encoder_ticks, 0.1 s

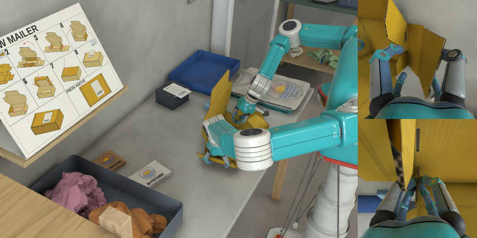R joints 78 34 -95 101 53 -66 50, 470 -92 842, 38 2 -93, 64 71 28, 0, tips 0 -6 123, 9 0 122, 0 7 122, -8 0 122. L joints 73 65 -91 105 103 -45 5, 436 211 889, 1 -42 -91, -75 59 -28, 76, tips 0 45 124, 44 0 123, 0 -45 123, -44 0 123. Torso joints 480. Base. Camera 115 1286 1868, 34 -73 -59, -91 -42 1
2933,2430,962,3200,2645,1299,2621,0,0,-6,123,9,0,122,0,7,122,-8,0,122,2884,2788,1011,3245,3218,1531,2101,76,0,45,124,44,0,123,0,-45,123,-44,0,123,480,0,0,2048

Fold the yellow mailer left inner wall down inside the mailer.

2931,2426,960,3194,2645,1302,2616,0,0,17,105,-21,0,97,0,-24,96,23,-1,97,2909,2760,1035,3242,3242,1501,2097,76,0,44,124,45,0,123,0,-45,123,-45,0,123,480,0,0,2048
